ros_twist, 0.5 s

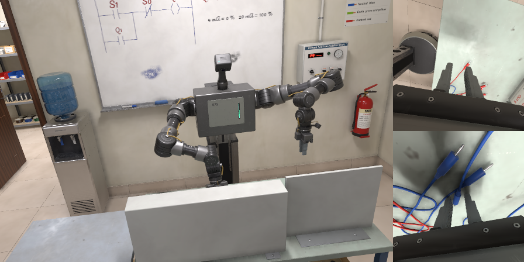R 517 -119 18, 40 7 -92, -18 98 0, 25. L 400 361 211, 0 0 -100, 100 0 0, 24. Base. Camera 1724 -261 960, -92 4 -39, 8 99 -9

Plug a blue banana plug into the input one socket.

right_twist: {linear: {x: 0.000, y: 0.000, z: 0.000}, angular: {x: -0.01, y: -0.01, z: 0.00}}
right_gripper: {position: 0.000}
left_twist: {linear: {x: 0.000, y: 0.000, z: 0.000}, angular: {x: 0.00, y: 0.00, z: 0.00}}
left_gripper: {position: 0.024}
cmd_vel: {linear: {x: 0.000, y: 0.000}, angular: {z: 0.000}}
